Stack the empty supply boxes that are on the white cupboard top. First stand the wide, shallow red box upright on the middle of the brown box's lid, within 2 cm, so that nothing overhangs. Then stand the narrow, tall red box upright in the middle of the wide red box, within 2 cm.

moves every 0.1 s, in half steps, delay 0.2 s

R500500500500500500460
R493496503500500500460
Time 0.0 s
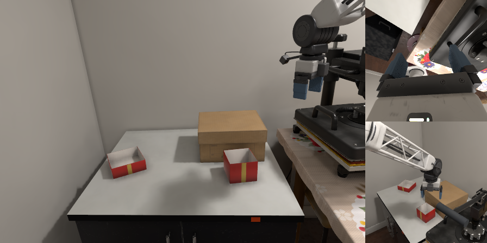C522 R597563447500600500577500564094e639435318

R481490508500500500460
R457496517500502500460
R430506529500502500463
R413520535500504500500
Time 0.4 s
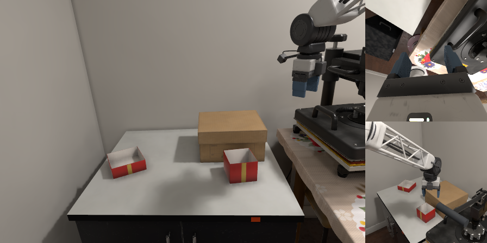C522 R593562449500600500577500564060e637435320

R405524538500504500500
R403532537500504500500
R404534539501504502500
R405534538501504502500
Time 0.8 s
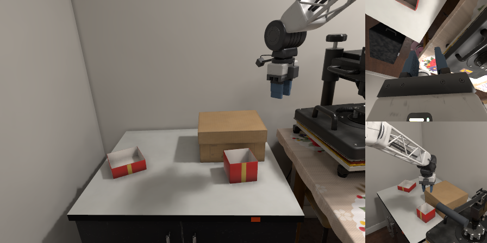C522 R576566456501600500579500562038e631438329

R405536538500504500500
R405538538500506500500
R405540536501506502500
R407538538501506502500
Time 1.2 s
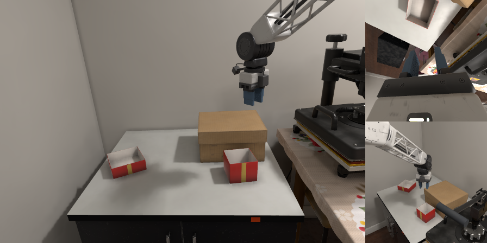C522 R553575465501600500581500559038e617446346

R407540538500506500500
R407540538500506500500
R407540536501504502500
R407540538501504502500
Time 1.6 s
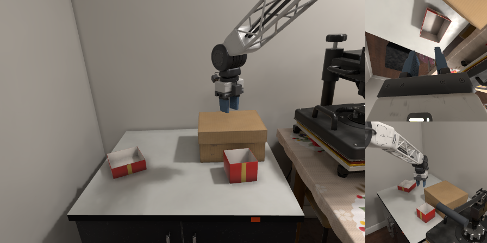C522 R535582472501600500583500555038e607452356

R407542538500506500500
R407542538500506500500
R407542538501506502500
R407542538501506502500
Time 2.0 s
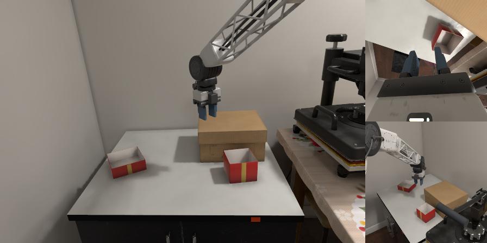C522 R515591480501600499585500552038e594462367

R407544538501506502500
R409546537503506501500
R411546536502506499500
R409546537500506500500
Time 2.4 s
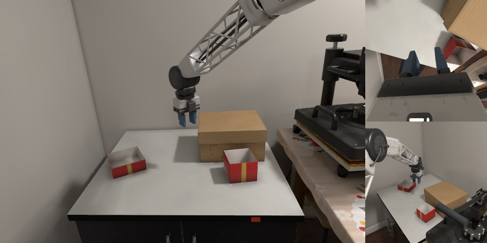C522 R493601489500600500588500548038e578478380

R409546537
R411548536501504502500
R409548537501506502500
R411550536
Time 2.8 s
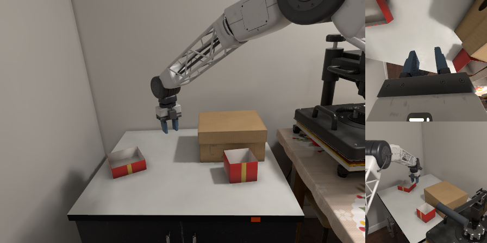C522 R476610496500600500589500545038e567490386

R411550536500504500500
R415554535500504500500
R417556534501504502500
R428550529503504501500
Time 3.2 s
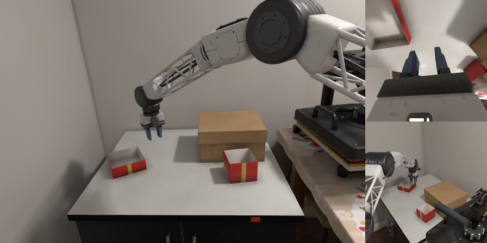C522 R457621504501600499591500542038e554509395

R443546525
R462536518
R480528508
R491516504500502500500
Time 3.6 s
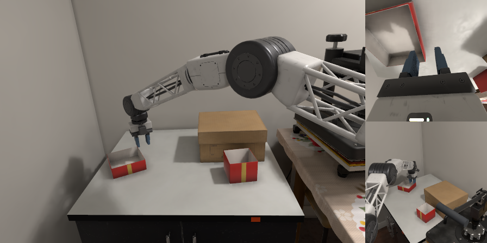C522 R442632510501600500592500540038e543532401

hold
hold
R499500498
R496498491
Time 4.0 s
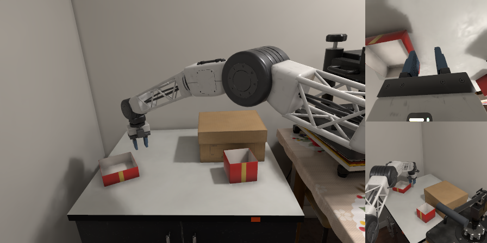C522 R441634510501600500592499539038e542534402

R492494481
R485490467501500502500
R478490457
R478498457
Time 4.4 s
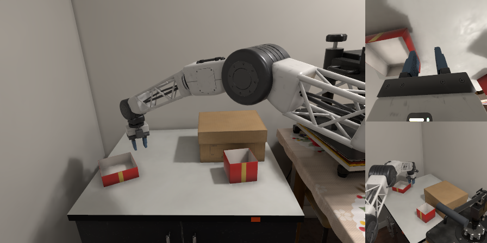C522 R440633508500600500592500539038e542533401

R484508466
R489508479498500501500
R494508491
R499508498
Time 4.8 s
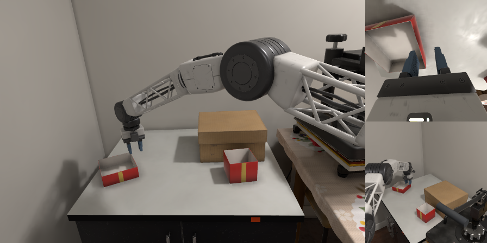C522 R436633500500600500592500539038e540529396

hold
R500500500
hold
R500502500
R498510494500502500500
R495522489
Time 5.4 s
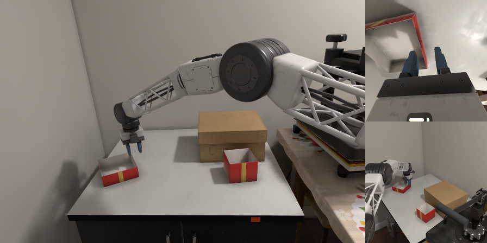C522 R435634499499600500592501539038e539529396

R494538490
R495550493
R498554496
R500546500502500499500
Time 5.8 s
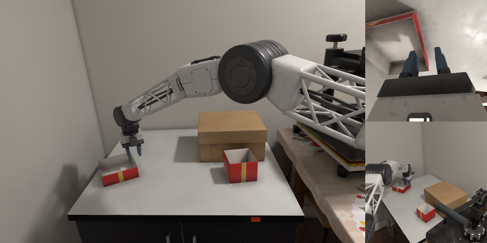C522 R434639497499600500592501538038e538531396

R502532499
R500520500
R500508500
hold
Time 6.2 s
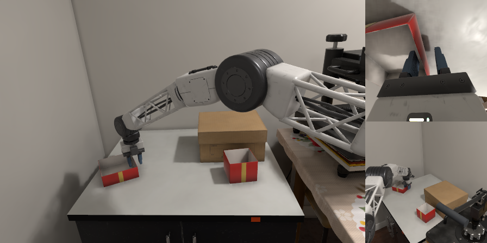C522 R434648497500600500592500538038e537536397

R500498500
R500500500500500500463
R500500500
hold
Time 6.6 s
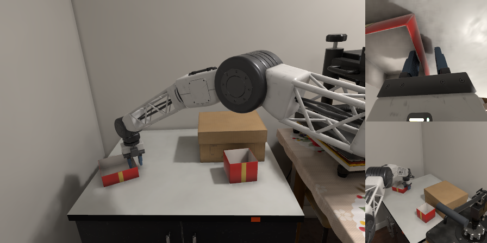C522 R434649497500600500592500538038e537536397

hold
hold
hold
hold
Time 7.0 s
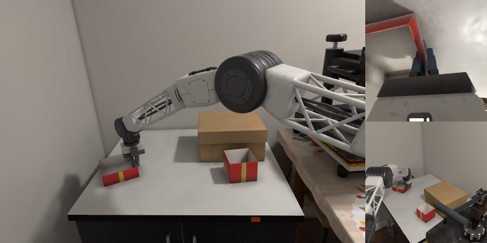C522 R434649497500600500592500538003e537536397

hold
R500488500500500500505
R501474502
R505448502500502500500
R517430504500506500500
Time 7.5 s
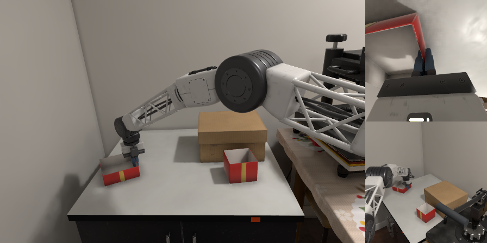C522 R434648497500600500592500538003e537536397

R535416507500506500500
R555414512498508501500
R569420515498508501500
R578426518500508500500
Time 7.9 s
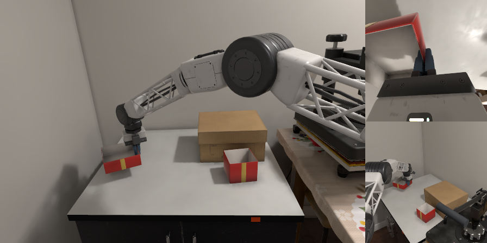C522 R440633498500600501594500535003e541526395

R585436519500510500500
R590444520500510500500
R594450520499510498500
R597454521499510498500
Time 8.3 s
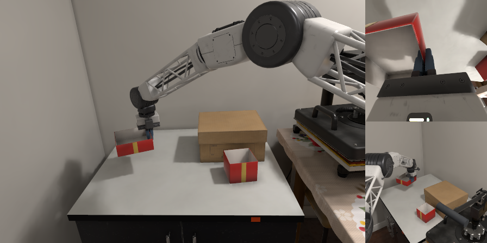C522 R457618502500600501596500528003e552511394

R597458521500512500500
R600460522498512501500
R601464522498512501500
R601468522500512500500
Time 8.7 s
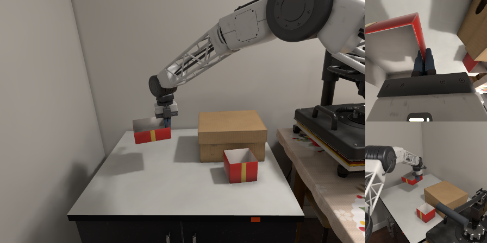C522 R480607507500600500598500519003e568496393

R602472523500512500500
R602474523500510500500
R604476523499510498500
R604476523499512498500
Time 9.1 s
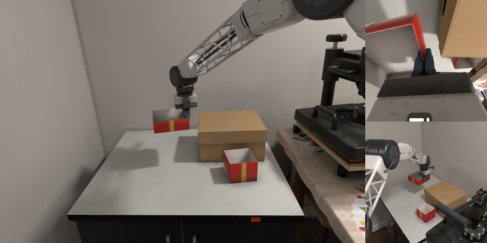C522 R502601511500600500599500511003e580487392

R604482523500512500500
R605484524500510500500
R605488524500510500500
R607490524500510500500
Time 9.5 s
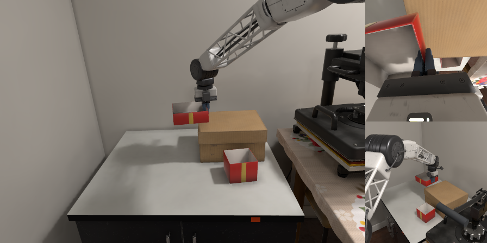C522 R522598516500600500600500504003e589482392

R607494524500510500500e550476506
R604498523500510500500
R601508522500508500500
R599512520500508500500
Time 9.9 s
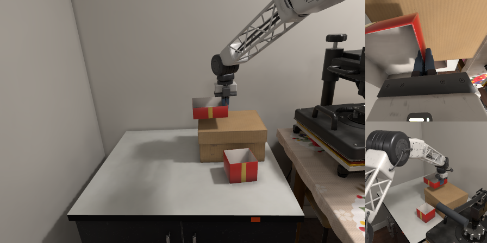C522 R545596521500600500600500496003e601477392

R582522516
R559530513500504500500
R533528508
R515522505500502500500
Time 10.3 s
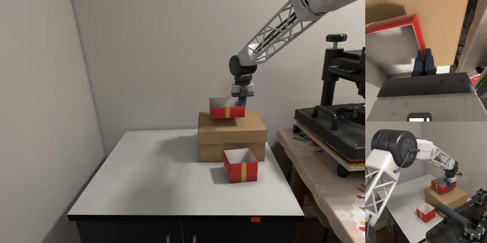C522 R564600524500600500600500491003e610475394

hold
R500504500
hold
hold
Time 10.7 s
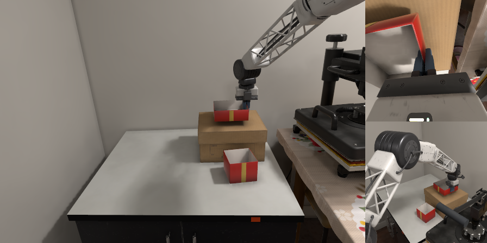C522 R567603525500600500600500490003e611477396

R499508503
R497518503500498500500
R497526503
R498524501
R500520500
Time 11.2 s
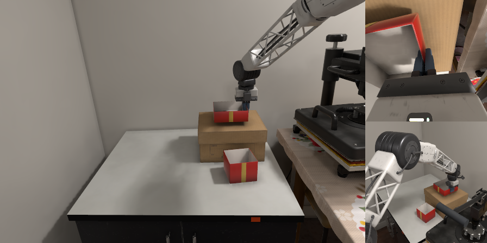C522 R567605526500600500600500491003e611478397

R500512500500500500535
hold
hold
hold
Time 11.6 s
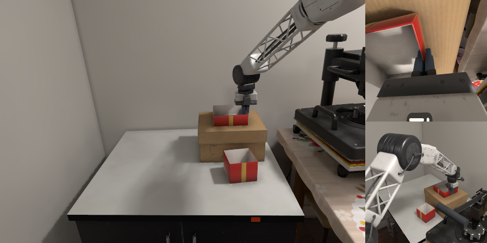C522 R567610526500600500600500491003e610480399

hold
hold
R500502500
hold
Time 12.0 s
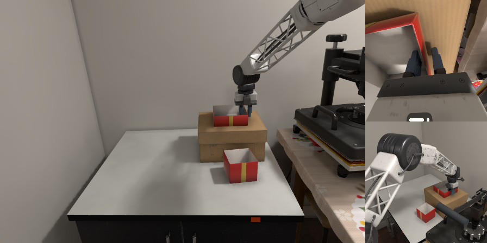C522 R566610526500600500600500491038e610480399

hold
hold
R500484500
R500464500
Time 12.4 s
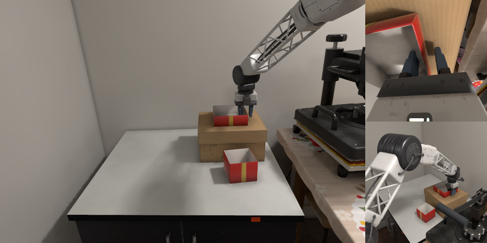C522 R566610526500600500600500491038e610480399

R500434500
R495416493
R479424465500498500500
R461452431500496500500
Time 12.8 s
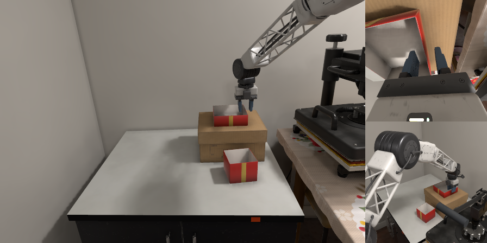C522 R566597525500600500600500491038e612475394

R451478412500494500500
R447500405500494500500
R446518403500494500500
R447526405500494500500
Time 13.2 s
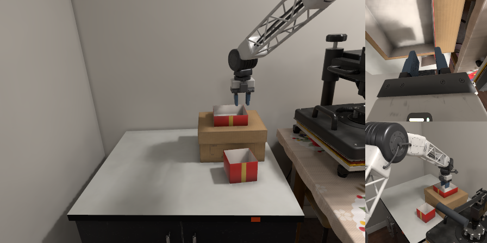C522 R558591511500600500600500494038e610468385

R450534408498492501500
R451542410497492499500
R452550414500494500500
R455558421500494500500
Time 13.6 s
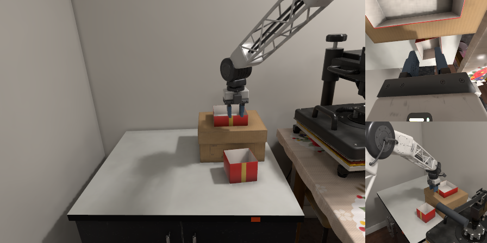C522 R545599489500600500600500500038e605463372

R461570431500494500500
R468578442500494500500
R479576459
R486564476498496501500
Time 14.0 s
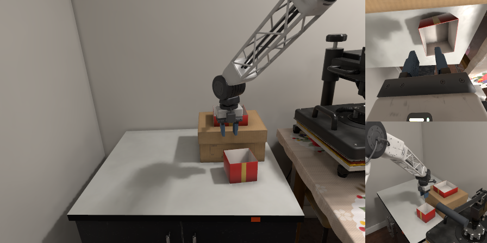C522 R538611475500600500600500504038e601463369

R494546490
R498530496
R500512500
hold
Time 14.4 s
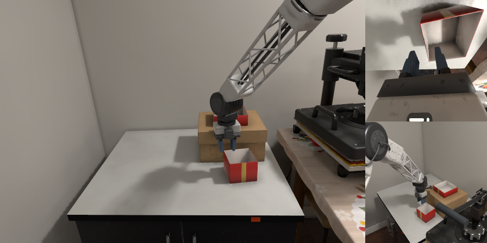C522 R535623470500600500600500506038e596467372

hold
hold
R500512500
R500526500
R500540500
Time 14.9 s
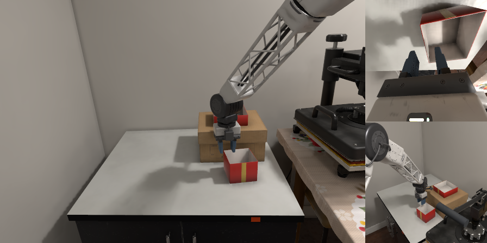C522 R535624470500600500600500506038e596468372

R500548500
R500552500
R500544500
R500530500
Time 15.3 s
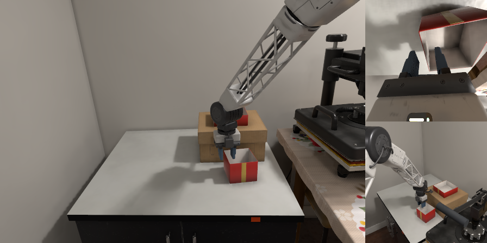C522 R535633470500600500600500506038e594472376

R500518500
R500508500
hold
R500500500501500502462
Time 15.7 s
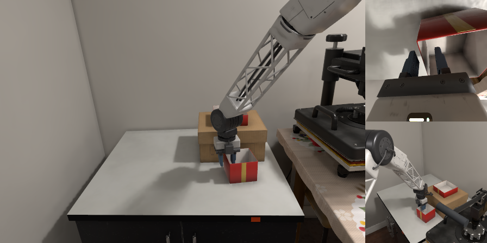C522 R535639470500600500600500506038e592475379

hold
hold
hold
hold
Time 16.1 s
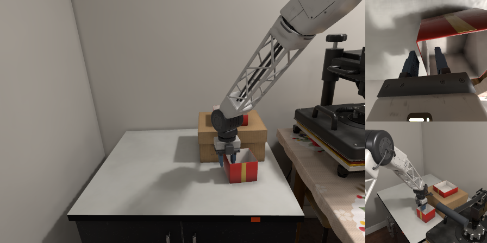C522 R535639470499600500600501506036e592475379

hold
hold
hold
hold
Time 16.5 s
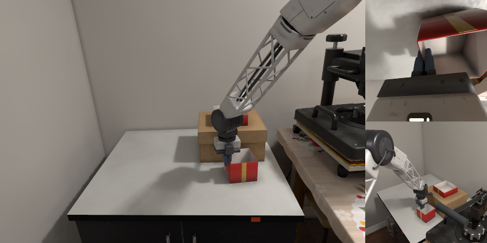C522 R535639470500600500600500506003e592475379

hold
R500490500500500500505
R500474500
R500448500500502500500
R500428500
R500408500499502498500
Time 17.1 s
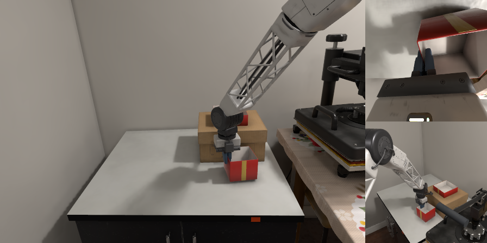C522 R535635470499600500600501506003e593474378

R500398500499504498500
R500392500
R498392501500504500500
R500394504500506500500
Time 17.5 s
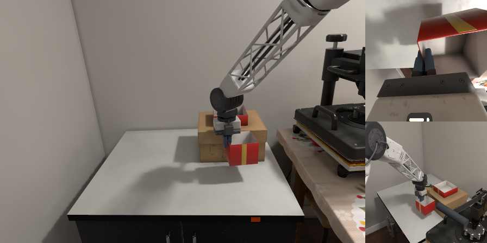C522 R535612470500600500600500503003e599463367

R500396515500506500500
R499402535500504500500
R499414556499504498500
R500428575499506498500
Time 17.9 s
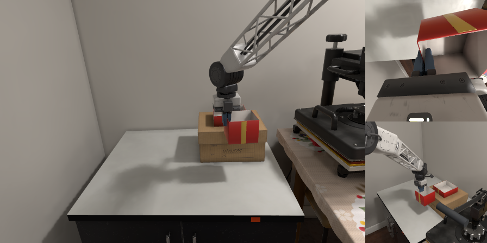C522 R535590474500600500600500500003e604457361

R499442589500506500500
R499456598500504500500
R500468601502504499500
R499480604502504499500
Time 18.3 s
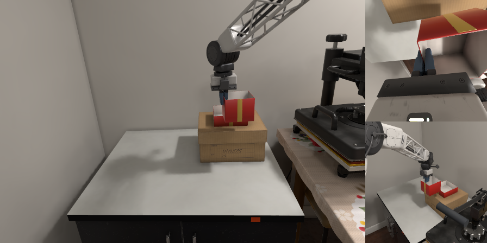C522 R535578489500600500600500496003e604458366

R497488605500504500500
R499502604500504500500
R499510600502504499500
R499524582502504499500
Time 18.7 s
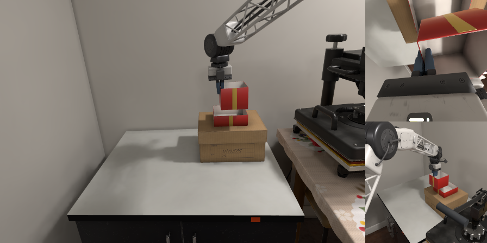C522 R535574514500600499600500493003e600470383

R501528560
R501526534
R500522515
R500512504
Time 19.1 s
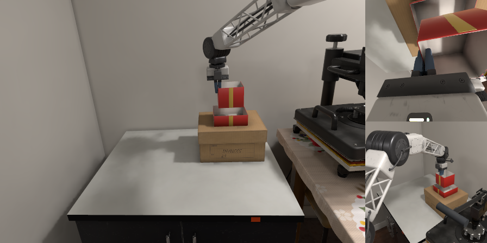C522 R535580528501600500600499491003e598479394

hold
hold
hold
R497510499
R497522499
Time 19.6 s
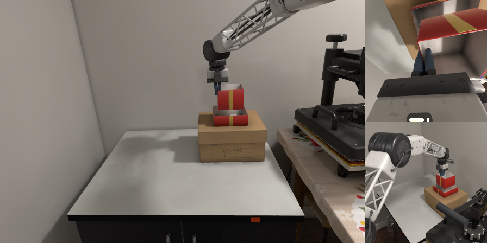C522 R535581528501600500600499491003e598480395

R497536499
R500542500
R500548500
R500546500
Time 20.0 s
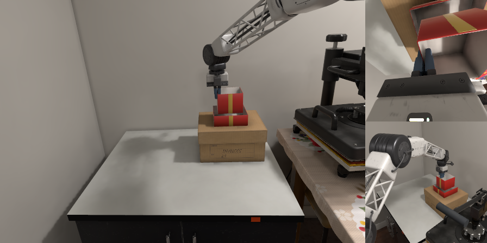C522 R534587528501600500600499491003e597481396

R500538500
R500530500
R500520500
R500512500499500503535
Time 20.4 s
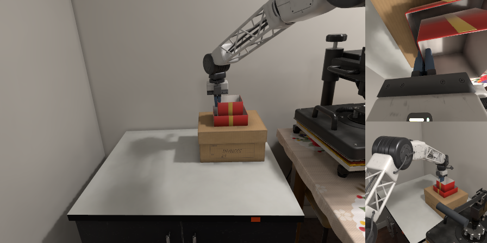C522 R535596528501600500600499491003e596484398

R500504500
hold
hold
hold
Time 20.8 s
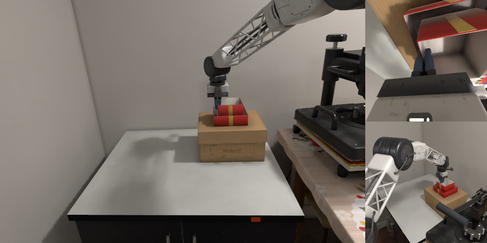C522 R534598528500600500600500491003e596485399

hold
hold
hold
hold
